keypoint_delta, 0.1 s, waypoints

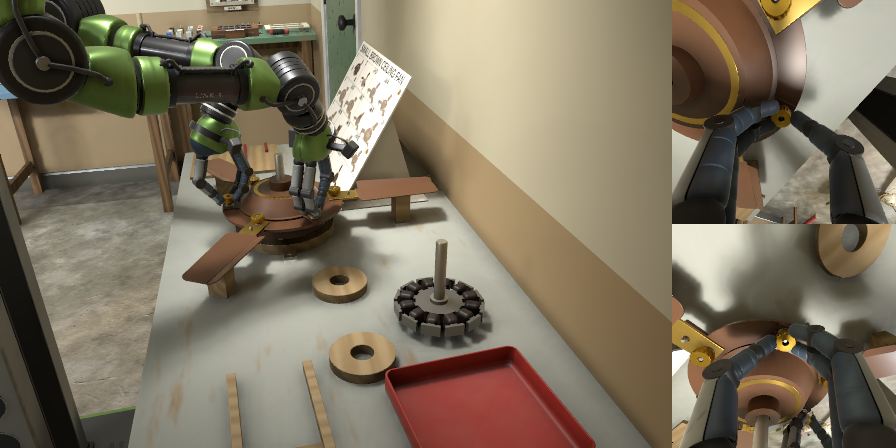R -54 438 946, -4 100 -6, -46 -7 -89, 13, tips 0 -16 145, 12 14 146, -12 14 147. L -220 437 1003, 5 100 2, -85 6 -53, 12, tips 0 15 145, 12 -14 146, -12 -15 146. Base. Camera 526, -2 45 89, 100 4 0

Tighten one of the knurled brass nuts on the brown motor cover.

R496495500496501511518501490t500496500i500504500m500504500 L504496498499500490491499518t500504500i500497500m500497500 B500500500
